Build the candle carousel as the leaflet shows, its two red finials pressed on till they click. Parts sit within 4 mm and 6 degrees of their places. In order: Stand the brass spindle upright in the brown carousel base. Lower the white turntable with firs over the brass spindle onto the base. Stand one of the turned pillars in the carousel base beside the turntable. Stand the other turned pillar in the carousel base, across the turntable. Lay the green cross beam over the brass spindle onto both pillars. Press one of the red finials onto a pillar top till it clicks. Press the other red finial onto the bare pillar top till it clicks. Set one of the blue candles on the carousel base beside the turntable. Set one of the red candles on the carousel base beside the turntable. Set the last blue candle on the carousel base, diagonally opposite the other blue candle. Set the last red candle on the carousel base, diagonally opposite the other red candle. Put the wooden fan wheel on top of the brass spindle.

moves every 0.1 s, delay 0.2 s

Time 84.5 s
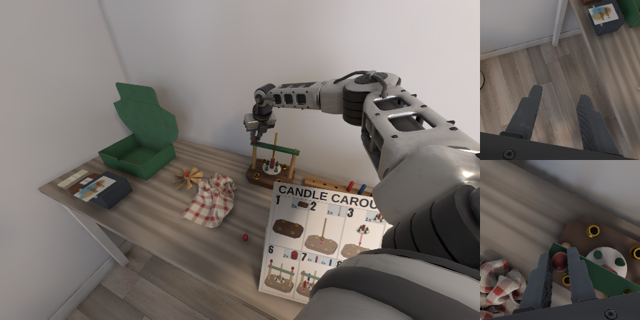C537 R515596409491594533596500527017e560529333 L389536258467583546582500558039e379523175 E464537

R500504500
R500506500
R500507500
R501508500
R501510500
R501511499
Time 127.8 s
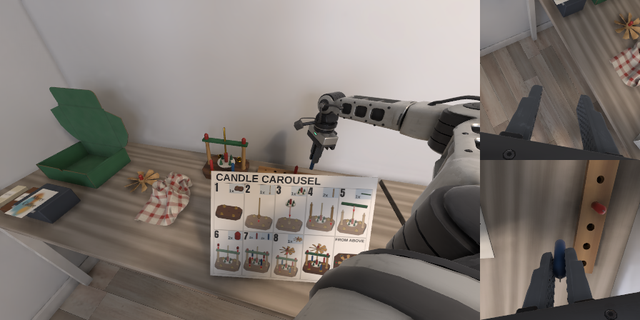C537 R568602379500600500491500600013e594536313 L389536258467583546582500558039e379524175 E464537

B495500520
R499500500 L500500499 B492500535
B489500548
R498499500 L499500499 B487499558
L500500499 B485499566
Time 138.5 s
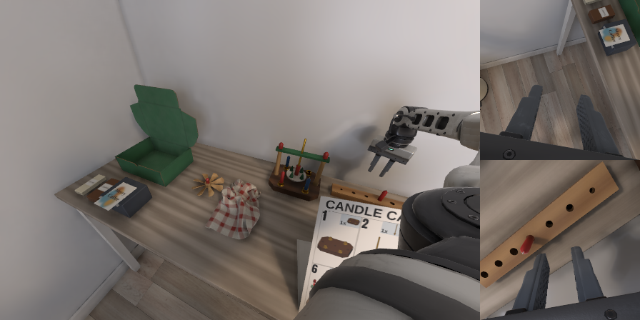C537 R624609368500600500436500577026e603534302 L390536258467583546582500558039e379523175 E464537

hold
hold
R506504495500504500500
R512509489500509500500
R518512484500512500500
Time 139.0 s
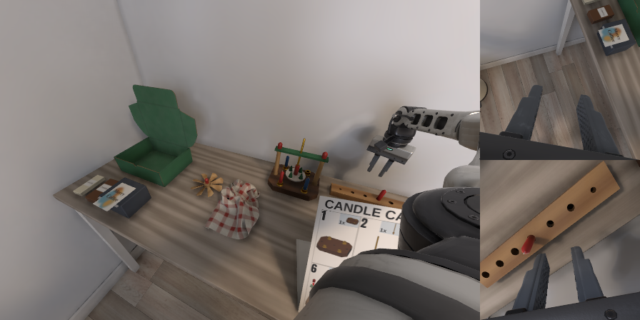C537 R624609368500600500436500577026e603534302 L389536258467583546582500558039e379523175 E464537

R519513483500514500500
R517512485500513500500
R513509488500509500500
R507505493500505500500
hold
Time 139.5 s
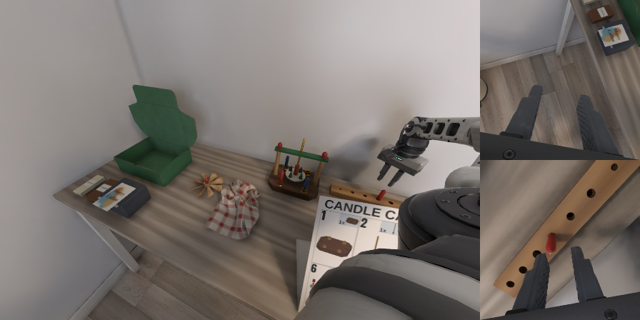C537 R633615360500600500455500589026e604533299 L389536258468583546582500558039e379523175 E464537

hold
hold
hold
R500509500
R500518500
R499523501
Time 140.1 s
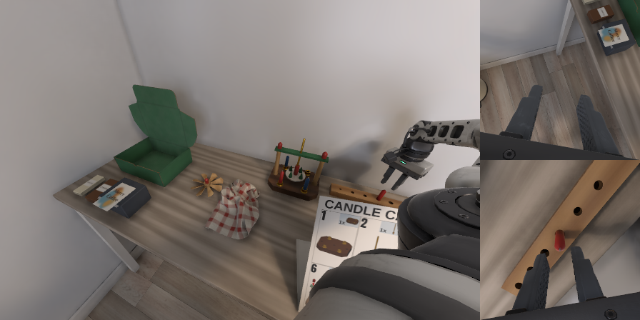C537 R634618359500600500458500591026e604534300 L389536258467583546582500558039e379524175 E464537

R499523500
R500521500
R501517500
R500510500
hold
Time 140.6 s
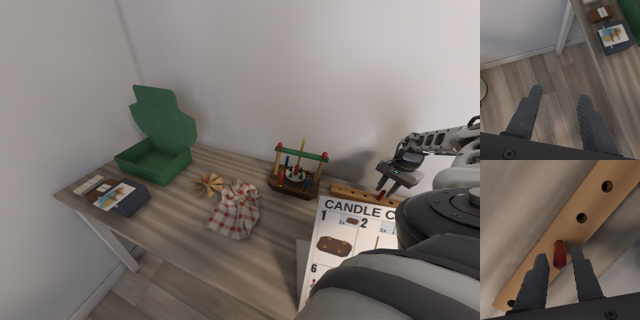C537 R634628359500600500457500591026e600539306 L389536258468583546582500558039e379523175 E464537

hold
R500500500500500500474
hold
hold
hold
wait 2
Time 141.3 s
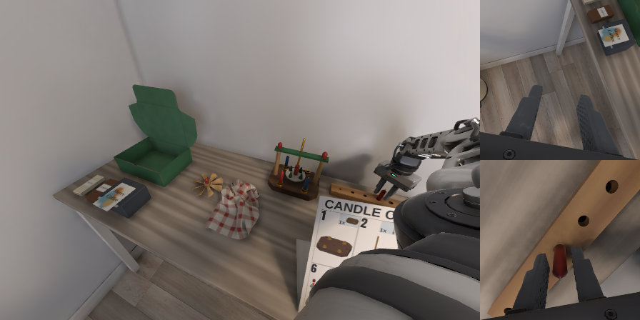C537 R634630359500600500458500591024e600539306 L389536258467583546582500558039e379523175 E464537

hold
hold
R500493500
R500486500
R500481500
R498481501
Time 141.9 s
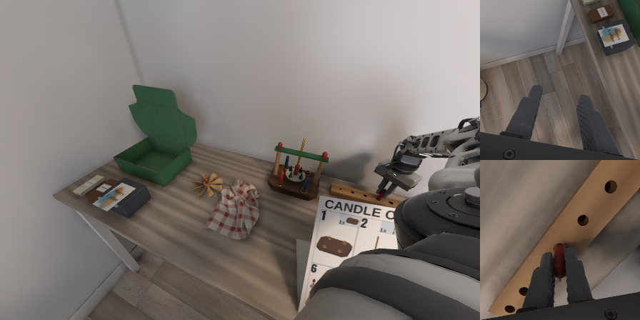C537 R634627359500600500457500590013e601537305 L389536258467583546582500558039e379523175 E464537

R492480505499497500500
R483481512499493500500
R472488519500489500500
R464496524500487500500
R460500527500485500500
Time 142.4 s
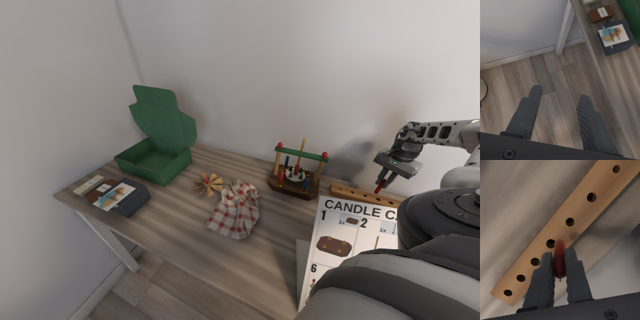C537 R627617364500600500449500586013e603535302 L389536258467583546582500558039e379524175 E464537

R459500527500485501500
R460500527501485501500
R461500526501485500500
R460499527500485500500
R460499527500485500500
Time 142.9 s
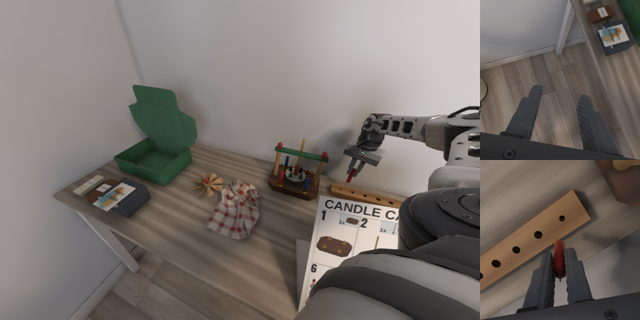C537 R603617380500600500425500566013e596539311 L389536258467583546582500558039e379523175 E464537

R460500527500485500500e472505523
R461500526501486500500
R466499523501488500500
R474500517500490500500
R486500510500494500500
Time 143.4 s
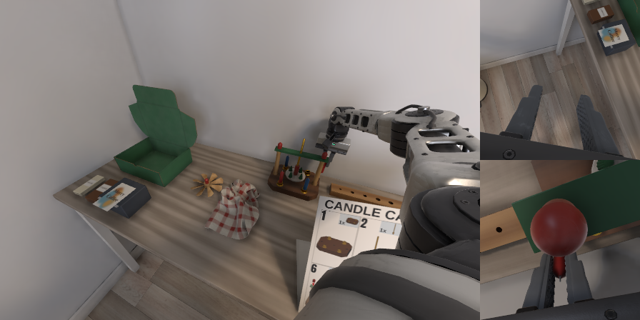C537 R585617393500600500411500546013e581543323 L389536258467583546582500558039e379524175 E464537

R495500503
R500500500
hold
R500500500
R498501500
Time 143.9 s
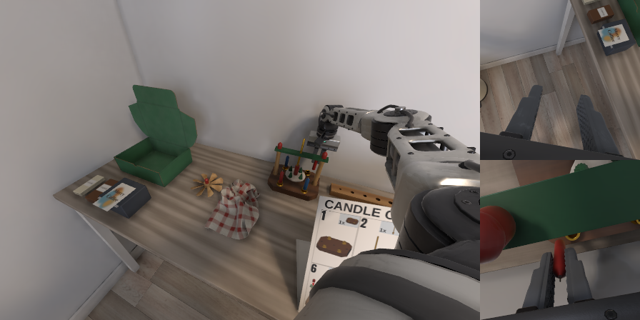C537 R581617396500600500409500542013e577544326 L389536258467583546582500558039e379524175 E464537

R496501501
R495502501
R495502501499500500500
R495502500
R494502500
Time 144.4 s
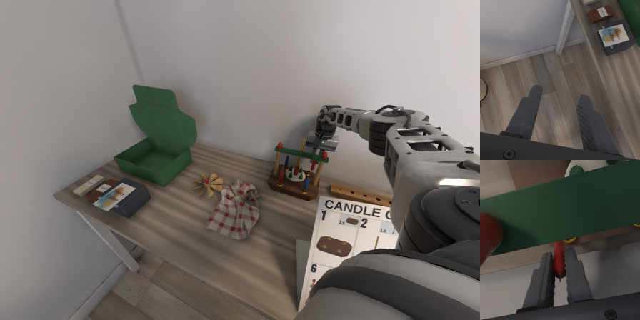C537 R579618396500600500409500542013e576544326 L389536258467583546582500558039e379524175 E464537

R495502501
R495502501
R496503500
R498504500
R499505500
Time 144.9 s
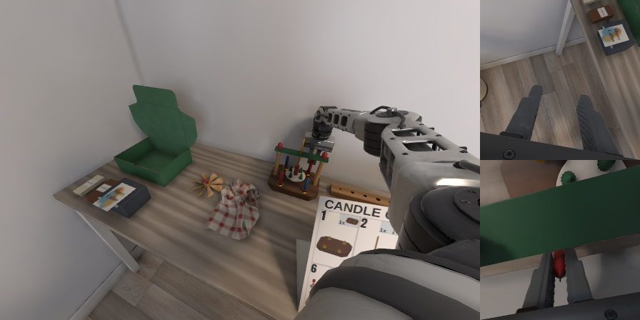C537 R576619396500600500409500542013e575545327 L389536258467583546582500558039e379524175 E464537

R500506500
R500506500
R500505500
R500505500
R500505500
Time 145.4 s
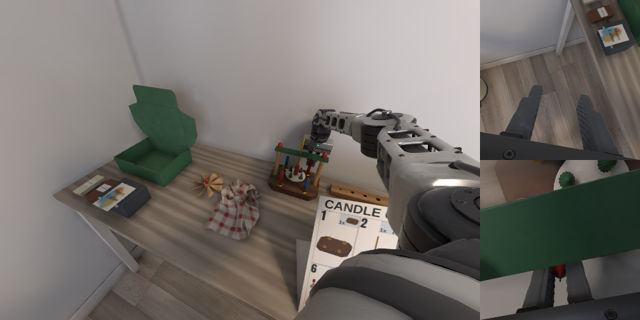C537 R576622396499600500409500542013e573546327 L389536258467583546582500558039e379524175 E464537

R500506500
R500505500
R500503500
hold
hold
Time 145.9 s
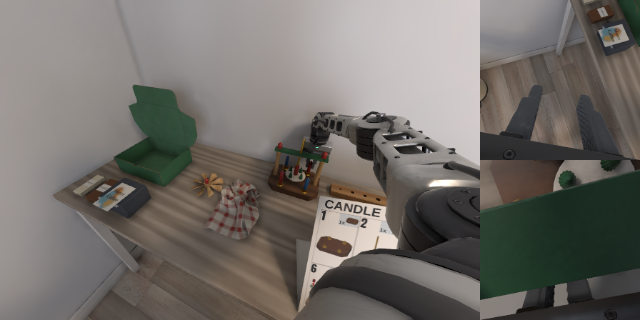C537 R576624396500600500409500542013e572548328 L389536258468583546582500558039e379524175 E464537

R500502500499500500513
hold
R500501500
hold
R501498500
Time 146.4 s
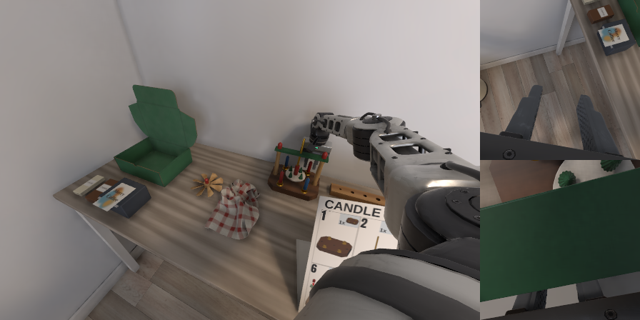C537 R576625396500600499409500542026e571548328 L389536258468583546582500558039e379524175 E464537

R500491500
R500484500
R500479500
R500477500
R500471500
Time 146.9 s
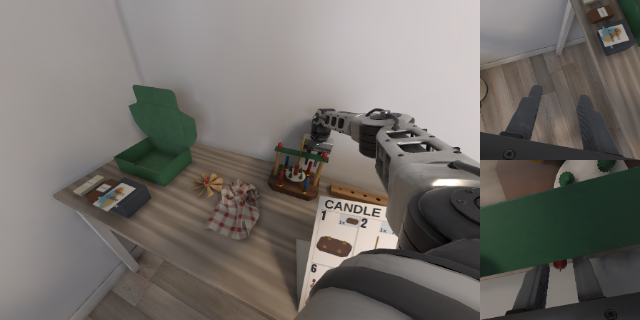C537 R576619396500600499409500542026e574545327 L389536258467583546582500558039e379524175 E464537

R500464500500500500506
R500456500
R499451500
R495449499500502501500
R487452498499505501500
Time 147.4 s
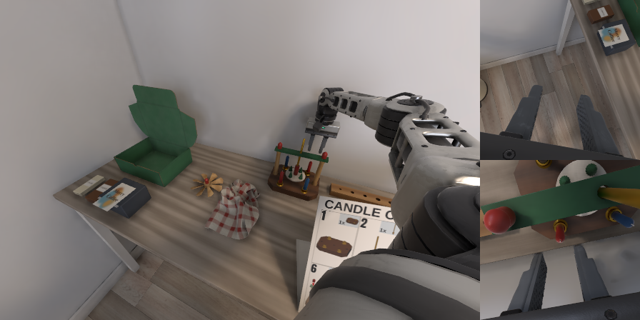C537 R576597396500600499409500542032e579537325 L389536258467583546582500558039e379524175 E464537

R475460496497510501500
R462470495496513502500
R455481494495516503500
R453489493495517503500
R452493493496517503500
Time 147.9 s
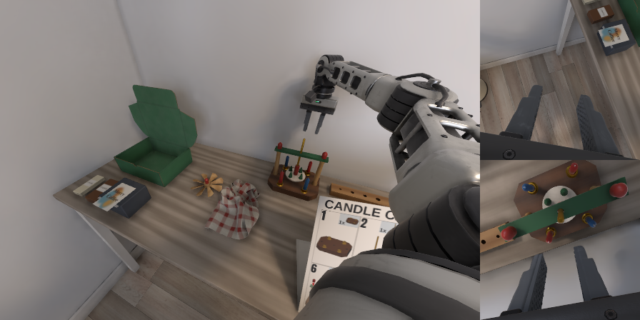C537 R560578394495600495419499559032e576531327 L389536258467583546582500558039e379524175 E464537

R452494493496517504500
R453496494496518504500
R452499494496518504500e487498504
R452504494497518505500e488499506
R452508494497517505500
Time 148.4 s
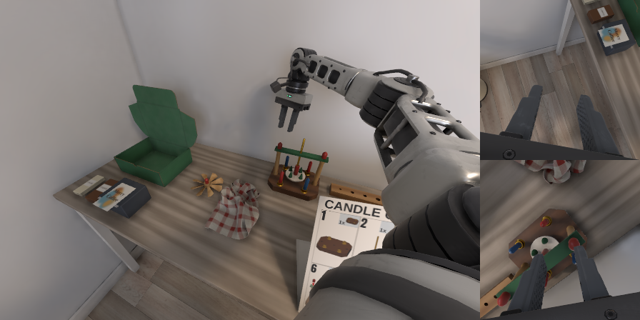C537 R532575391485598490445500584032e569530330 L389536258467583546582500558039e379524175 E464537

R453513494497517505500
R452517495498518506500
R453522495499518506500
R455526495499517505500
R457529496499516505500
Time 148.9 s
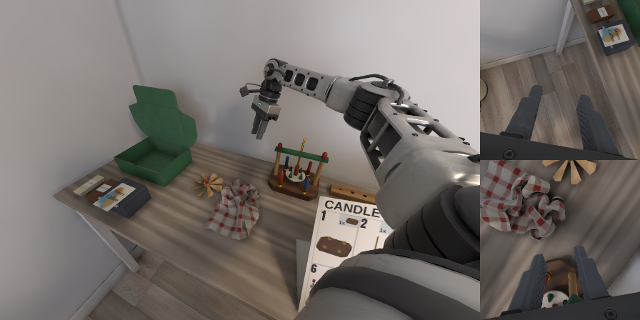C537 R506585388473596493476500597032e563534332 L389536258467583546582500558039e379524175 E464537

R458531496499515505500
R459533496499515505500
R460533497500515505500
R460533497501515504500
R460533496501514504500
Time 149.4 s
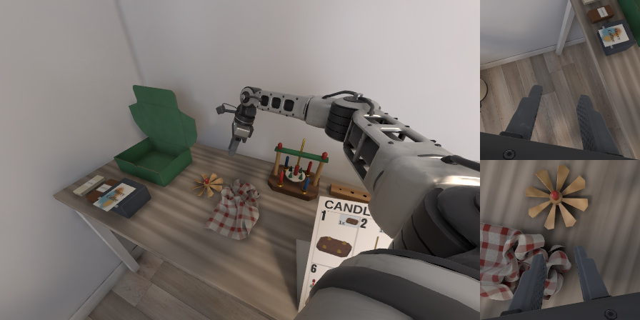C537 R485600386465593500501500600032e554542334 L389536258467583546582500558039e379524175 E464537

R463535497500514505500e477513501
R468537498501512504500e476515500
R478536499501508503500
R489532499501504502500
R497519500
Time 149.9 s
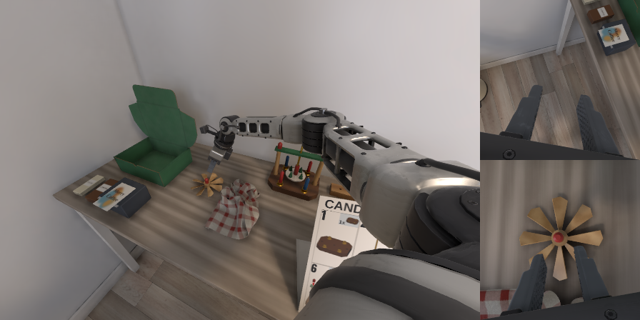C537 R467620385459591510524500597032e542550334 L389536258468583546582500558039e379523175 E464537

R499506500500501500500
R500500500
hold
R500502500
R496511501
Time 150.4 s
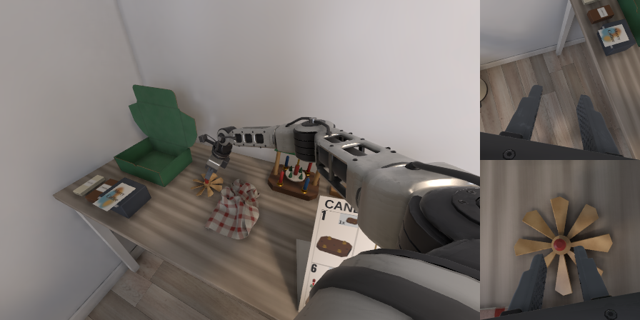C537 R466625385459591511526500597032e540553334 L389536258467583546582500558039e379523175 E464537

R491520502
R489523503
R491521502
R495512501
hold
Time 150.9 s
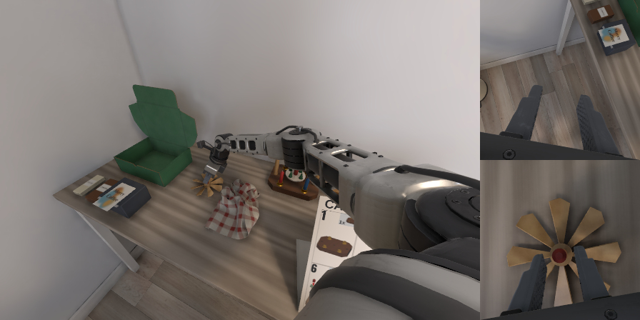C537 R462634386459591511526500597032e531558331 L389536258467583546582500558039e379523175 E464537

R500500501
R500500501501500500468
R500500500
hold
hold
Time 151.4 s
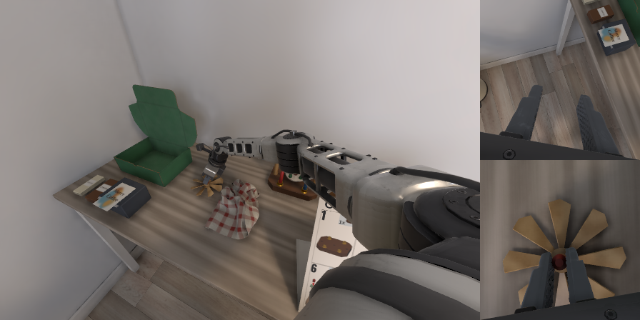C537 R461635386459590511526500597014e530559331 L389536258467583546582500558039e379523175 E464537

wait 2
R500492500
R500483500
R500469500
R501459500
R508452500499502500500
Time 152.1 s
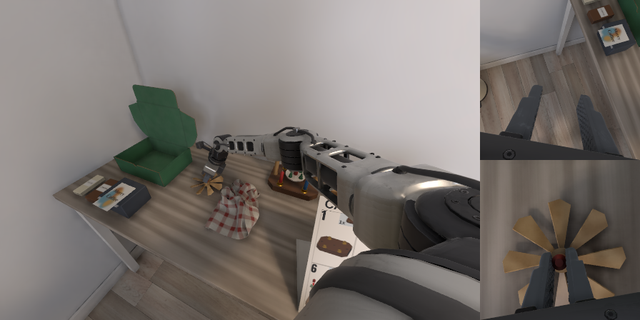C537 R461628386459590512526499597014e534555333 L389536258468583546582500558039e379523175 E464537

R517452499499504500500
R530459498500508500500
R541468497500511500500
R546473497499512500500
R548474497499512500500
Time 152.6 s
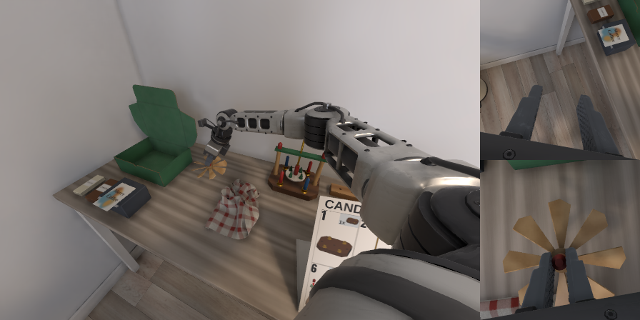C537 R474604385460590516537499593014e553542335 L389536258468583546582500558039e379524175 E464537

R548475497500513500500
R548475497500513500500
R548475497500513499500
R548474497500513499500
R548474497499513500500
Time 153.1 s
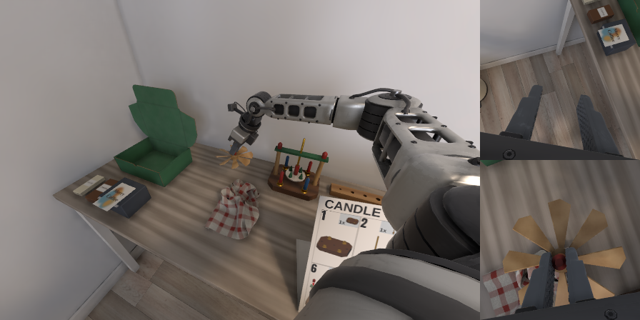C537 R500590383466590526558499581014e577536326 L389536258468583546582500558039e379524175 E464537

R549475498499513500500
R549475497500513500500
R547475497500512500500
R542478497500511500500
R534482498500509499500
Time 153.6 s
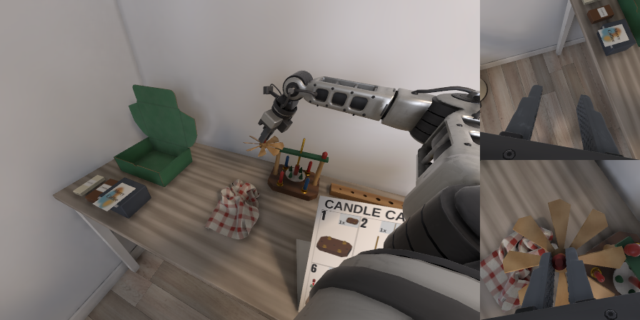C537 R527576381472590533576500565014e594534314 L389536258468583546582500558039e379524175 E464537

R519490499500505499500
R506497500
hold
hold
R510501504
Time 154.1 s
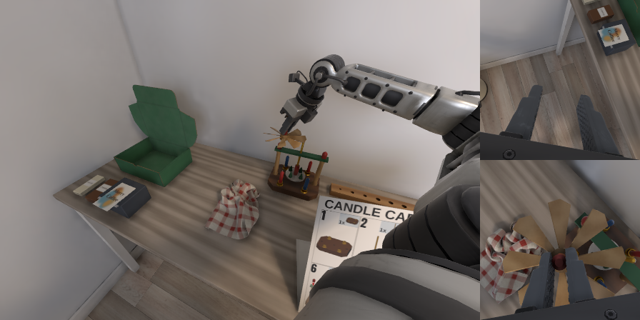C537 R536571380476591535582499558014e598534309 L389536258468583546582500558039e379523175 E464537

R520502508
R527503511
R529503512
R529502512
R528502511
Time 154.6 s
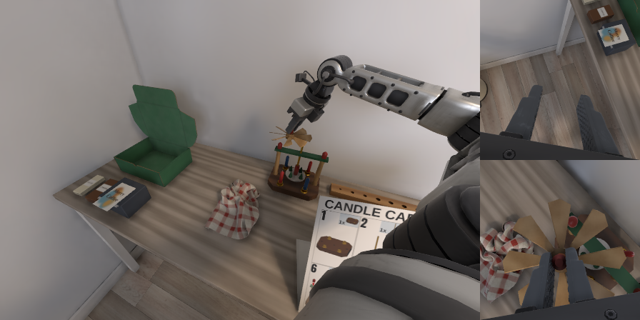C537 R545572384476591535581499558014e600534306 L389536258467583546582500558039e379523175 E464537

R525504510
R520505508500501500500
R511506504
R503507501
R499507500
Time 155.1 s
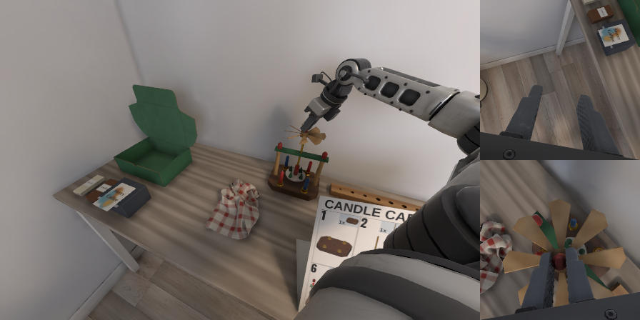C537 R558574389476590535582499557014e601534305 L389536258467583546582500558039e379523175 E464537

R499507500
R500507500
R500506500
R500506500
R500506500
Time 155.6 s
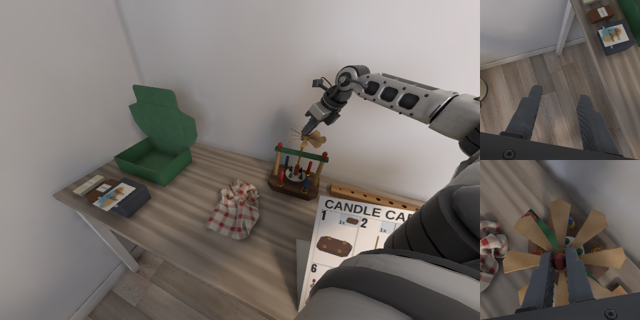C537 R558578389476590535582499557014e601535304 L389536258467583546582500558039e379523175 E464537

R500504500
hold
hold
R500500500500500500518
hold
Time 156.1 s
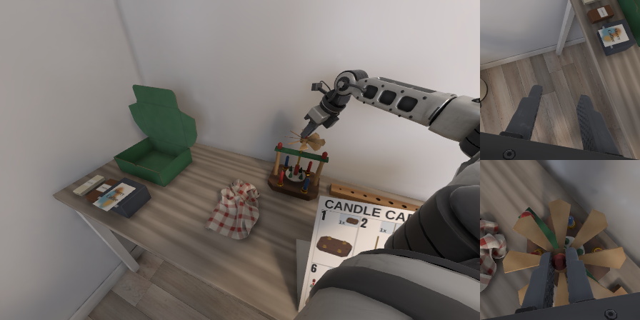C537 R558580389476590535582499557014e601535304 L389536258467583546582500558039e379523175 E464537

hold
hold
R500499499
R501494497
R503489496
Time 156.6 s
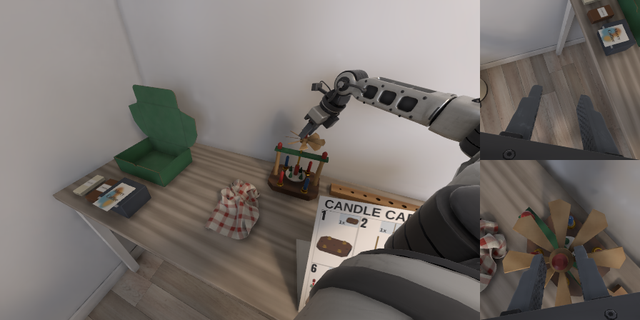C537 R558580389476590535582499557032e601535304 L389536258467583546582500558039e379523175 E464537

R504485495
R505482494
R505474493
R503466491500500500538
R499469478
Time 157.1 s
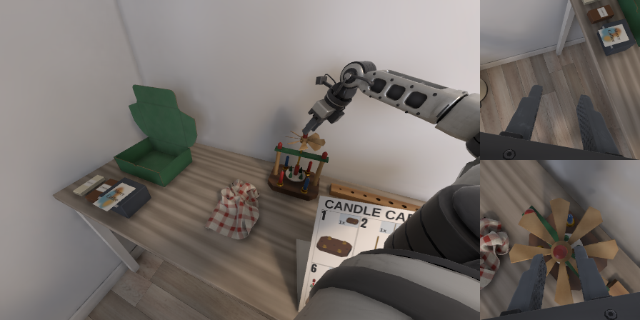C537 R560572386476590535582499557032e603534302 L389536258467583546582500558039e379523175 E464537

R495479462
R492488452
R491495449
R492499453e511507472
R493499462
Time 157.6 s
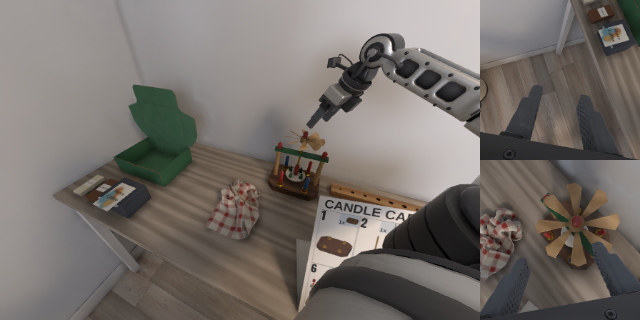C537 R557560366476590536582499557070e609535291 L389536258467583546582500558039e379523175 E464537

R495500478
hold
hold
hold
hold
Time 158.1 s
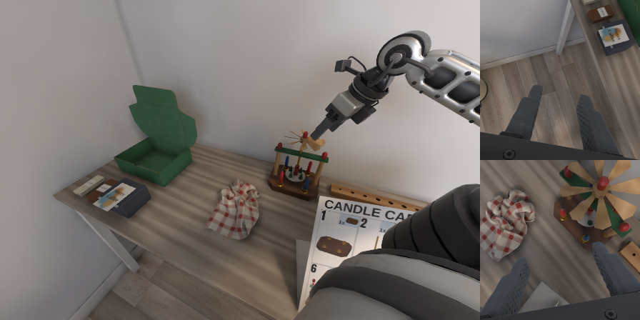C537 R555560356476590536582499557070e611537285 L389536258467583546582500558039e379524175 E464537

hold
hold
hold
hold
hold
